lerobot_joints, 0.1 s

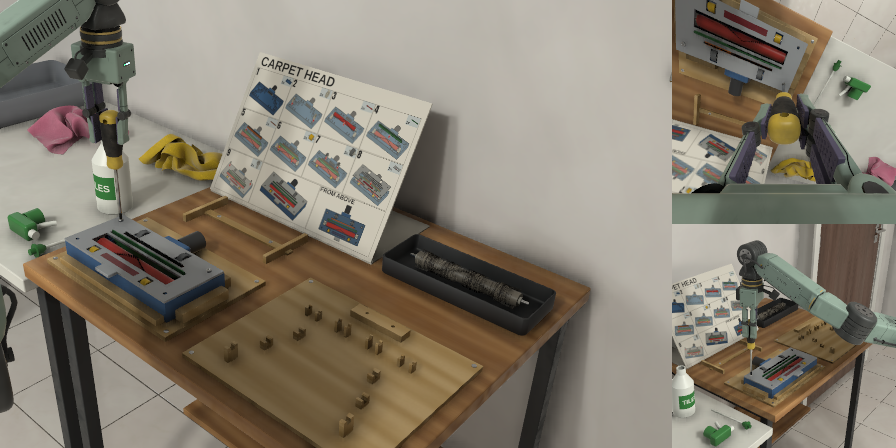R joints -72 108 73 63 80 113 163, 684 374 213, -1 0 -100, -37 93 0, 31. Torso joints 601. Base. Camera 20 -667 706, 68 55 -48, 65 -76 4
{"j1.pos": -72.4, "j2.pos": 108.3, "j3.pos": 73.1, "j4.pos": 63.1, "j5.pos": 80.4, "j6.pos": 113.2, "j7.pos": 163.1, "grip.pos": 26, "t1.pos": 601.2, "forward.pos": 0.0, "left.pos": 0.0, "turn_left.pos": 0.0}

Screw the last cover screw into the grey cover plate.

{"j1.pos": -72.2, "j2.pos": 109.1, "j3.pos": 73.1, "j4.pos": 62.5, "j5.pos": 80.0, "j6.pos": 113.4, "j7.pos": 157.2, "grip.pos": 18, "t1.pos": 601.1, "forward.pos": 0.0, "left.pos": 0.0, "turn_left.pos": 0.0}
